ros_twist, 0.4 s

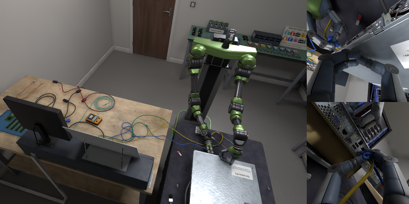R 811 50 889, 90 1 43, -37 -48 79, 3, tips 0 8 133, 12 23 148, -12 33 147. L 856 111 941, 19 -44 -88, 74 65 -17, 0, tips 0 5 128, 12 -3 127, -12 -4 130. Base. Camera 1597 -320 2107, -70 -11 -70, -24 97 8

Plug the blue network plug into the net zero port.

right_twist: {linear: {x: 0.007, y: 0.001, z: -0.001}, angular: {x: 0.00, y: 0.00, z: 0.00}}
right_gripper: {position: 0.000}
right_thumb: {thumb_x: 0.000, thumb_y: 0.000, thumb_z: 0.000}
right_index: {index_x: 0.000, index_y: 0.000, index_z: 0.000}
right_middle: {middle_x: 0.000, middle_y: 0.000, middle_z: 0.000}
left_twist: {linear: {x: -0.002, y: 0.001, z: -0.001}, angular: {x: 0.00, y: 0.00, z: 0.00}}
left_gripper: {position: 0.000}
left_thumb: {thumb_x: 0.000, thumb_y: 0.000, thumb_z: 0.000}
left_index: {index_x: 0.000, index_y: 0.000, index_z: 0.000}
left_middle: {middle_x: 0.000, middle_y: 0.000, middle_z: 0.000}
cmd_vel: {linear: {x: 0.000, y: 0.000}, angular: {z: 0.000}}
